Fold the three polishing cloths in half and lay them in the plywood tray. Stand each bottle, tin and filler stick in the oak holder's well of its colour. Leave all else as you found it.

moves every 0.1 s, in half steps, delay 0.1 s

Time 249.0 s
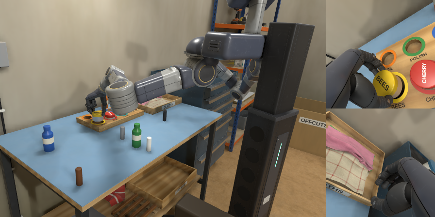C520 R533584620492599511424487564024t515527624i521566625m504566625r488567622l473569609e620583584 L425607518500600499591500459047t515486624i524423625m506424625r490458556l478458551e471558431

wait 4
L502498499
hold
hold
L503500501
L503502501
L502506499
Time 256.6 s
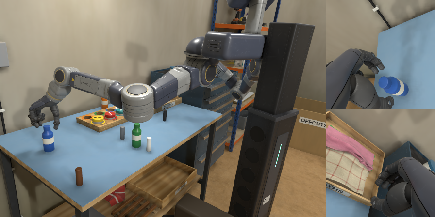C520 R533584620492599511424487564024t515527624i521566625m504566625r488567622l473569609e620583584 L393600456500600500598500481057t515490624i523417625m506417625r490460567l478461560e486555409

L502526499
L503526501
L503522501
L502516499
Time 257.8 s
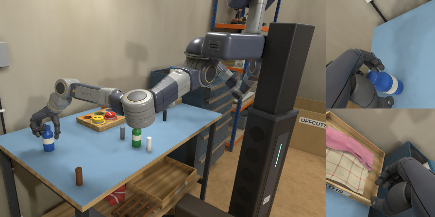C520 R533584620492599511424487564024t515527624i521566625m504566625r488567622l473569609e620583584 L393609456500600500598500481051t515487624i523420625m507420625r490460567l478461560e486559410

Lt500496500i500505500m500505500
L503496501t500496500i500505500m500505500
Lt500496500i500505500m500505500
Lt500496500i500505500m500505500
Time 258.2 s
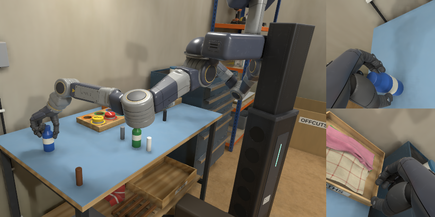C520 R533584620492599511424487564024t515527624i521566625m504566625r488567622l473569609e620583584 L393609456500600500598500481040t515482624i523426625m507426625r490460567l478461560e486559410

Lt500496500i500505500m500505500
Lt500496500i500505500m500505500
Lt500499500i500501500m499500500
Lt500492498i500502499m499502499r500500498l501500499
Lt501485497i499505499m500505498r500500497l501500497
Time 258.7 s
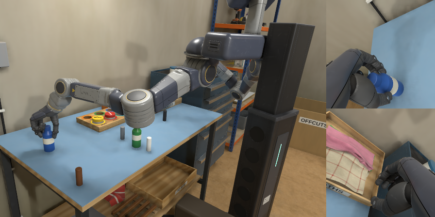C520 R533584620492599511424487564024t515527624i521566625m504566625r488567622l473569609e620583584 L393609456500600500598500481035t515480624i524430625m506430625r490460566l479461560e486559410

Lt501482496i499508498m500508497r500500497
Lt501484496r500500497l501500497
Lt501484497i499510498m500509498r500500497
L503494501r500500497l500500498
L502490503r500500497l500500498
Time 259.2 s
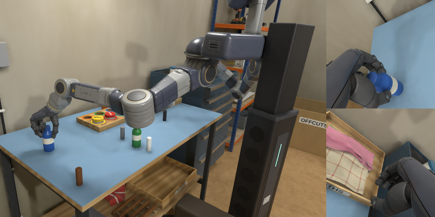C520 R533584620492599511424487564024t515527624i521566625m504566625r488567622l473569609e620583584 L393609456500600500598500481032t515478624i524431625m506430625r490460562l479460556e486559410

L501482506t501483496l500500498
L502476508i499508498r500499497l500499498
L502468512
L502464515500502500500
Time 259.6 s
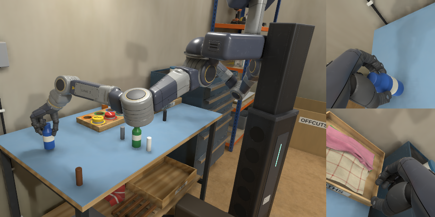C520 R533584620492599511424487564024t515527624i521566625m504566625r488567622l473569609e620583584 L393605458500600500598500481032t515478624i524431625m506431625r490460558l479460553e485557410

L501464518t502483496r500499498l500499498
L502466520
L504472528500502500500e484478509
L506478538500504500500r499498499
